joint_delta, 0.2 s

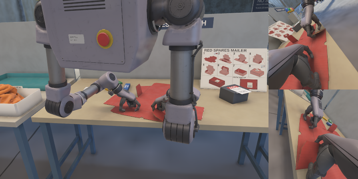R joints -9 1 102 -146 74 118, 368 -81 10, 1 0 -100, 52 85 1, 30, tips 15 15 109, 24 77 110, 5 44 74, -11 40 67, -27 37 60. L joints -7 7 99 -140 74 115, 370 106 3, 0 -1 -100, -47 88 -1, 31, tips 17 -16 110, 24 -80 111, 5 -44 74, -11 -40 66, -27 -37 59. Torso joints 504. Base. Camera -513 -313 520, 85 37 -37, 38 -92 -4

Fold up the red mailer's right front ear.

R501501490500494496499t501500500i500499500r500500500l500500500 L502568509586484506502t500501501i500500501m500500500r500500500l500500501 B500500500
